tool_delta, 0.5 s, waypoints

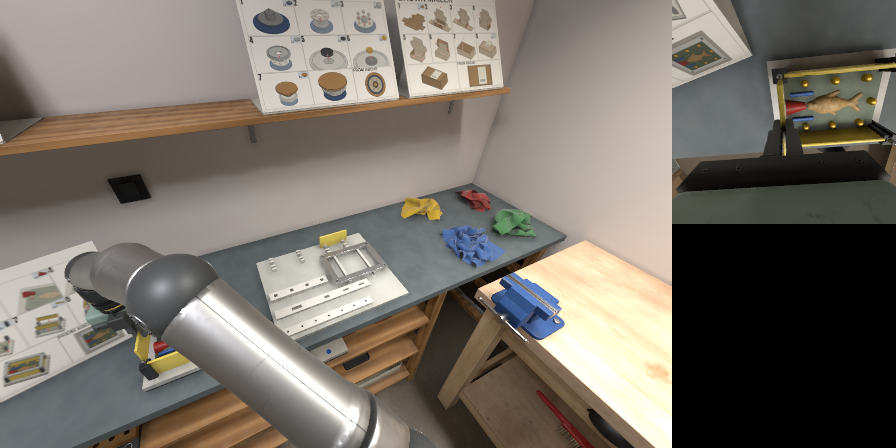R -494 619 369, 0 100 -1, 91 0 41, 5. Base. Camera 1604, 0 60 80, 100 0 0

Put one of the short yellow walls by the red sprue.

R500500521500500500495 B500500500
